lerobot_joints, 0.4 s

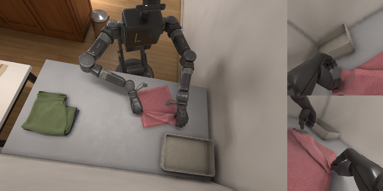R joints 99 44 -103 101 -147 47 -94, 637 -144 39, 29 19 -94, 95 2 30, 0, tips 17 44 125, 22 52 126, 8 50 126, -12 47 122, -27 49 110. L joints 98 8 -88 40 64 -54 37, 773 87 65, 8 0 -100, -100 4 -8, 40, tips 15 -19 124, 21 -74 126, 4 -74 125, -12 -74 122, -28 -77 109. Torso joints 188. Base. Camera 873 -311 1039, -33 20 -92, 25 96 12
{"right_j1.pos": 99.0, "right_j2.pos": 43.8, "right_j3.pos": -102.8, "right_j4.pos": 101.3, "right_j5.pos": -146.8, "right_j6.pos": 47.4, "right_j7.pos": -93.6, "right_grip.pos": 0, "right_thumb_x.pos": 16.8, "right_thumb_y.pos": 44.3, "right_thumb_z.pos": 124.8, "right_index_x.pos": 22.1, "right_index_y.pos": 52.4, "right_index_z.pos": 126.3, "right_middle_x.pos": 7.5, "right_middle_y.pos": 50.4, "right_middle_z.pos": 126.2, "right_ring_x.pos": -12.2, "right_ring_y.pos": 46.5, "right_ring_z.pos": 121.9, "right_little_x.pos": -27.1, "right_little_y.pos": 49.3, "right_little_z.pos": 109.5, "left_j1.pos": 97.5, "left_j2.pos": 7.9, "left_j3.pos": -88.1, "left_j4.pos": 39.5, "left_j5.pos": 64.0, "left_j6.pos": -54.3, "left_j7.pos": 37.0, "left_grip.pos": 42, "left_thumb_x.pos": 15.0, "left_thumb_y.pos": -19.2, "left_thumb_z.pos": 124.2, "left_index_x.pos": 21.1, "left_index_y.pos": -74.4, "left_index_z.pos": 125.6, "left_middle_x.pos": 3.9, "left_middle_y.pos": -74.1, "left_middle_z.pos": 124.9, "left_ring_x.pos": -12.2, "left_ring_y.pos": -74.5, "left_ring_z.pos": 121.6, "left_little_x.pos": -27.8, "left_little_y.pos": -76.7, "left_little_z.pos": 109.1, "t1.pos": 188.3, "forward.pos": 0.0, "left.pos": 0.0, "turn_left.pos": 0.0}

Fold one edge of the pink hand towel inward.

{"right_j1.pos": 98.8, "right_j2.pos": 44.6, "right_j3.pos": -102.7, "right_j4.pos": 103.1, "right_j5.pos": -147.5, "right_j6.pos": 48.3, "right_j7.pos": -93.0, "right_grip.pos": 0, "right_thumb_x.pos": 20.4, "right_thumb_y.pos": 84.3, "right_thumb_z.pos": 100.9, "right_index_x.pos": 18.4, "right_index_y.pos": 27.2, "right_index_z.pos": 114.2, "right_middle_x.pos": 4.6, "right_middle_y.pos": 38.6, "right_middle_z.pos": 119.4, "right_ring_x.pos": -12.2, "right_ring_y.pos": 47.0, "right_ring_z.pos": 121.9, "right_little_x.pos": -27.0, "right_little_y.pos": 49.3, "right_little_z.pos": 109.5, "left_j1.pos": 97.6, "left_j2.pos": 10.1, "left_j3.pos": -88.6, "left_j4.pos": 44.3, "left_j5.pos": 62.7, "left_j6.pos": -55.3, "left_j7.pos": 39.9, "left_grip.pos": 42, "left_thumb_x.pos": 14.9, "left_thumb_y.pos": -18.9, "left_thumb_z.pos": 124.3, "left_index_x.pos": 21.1, "left_index_y.pos": -74.7, "left_index_z.pos": 125.7, "left_middle_x.pos": 3.8, "left_middle_y.pos": -74.0, "left_middle_z.pos": 124.9, "left_ring_x.pos": -12.2, "left_ring_y.pos": -74.6, "left_ring_z.pos": 121.6, "left_little_x.pos": -27.2, "left_little_y.pos": -75.9, "left_little_z.pos": 109.6, "t1.pos": 188.3, "forward.pos": 6.2, "left.pos": 0.0, "turn_left.pos": 0.0}
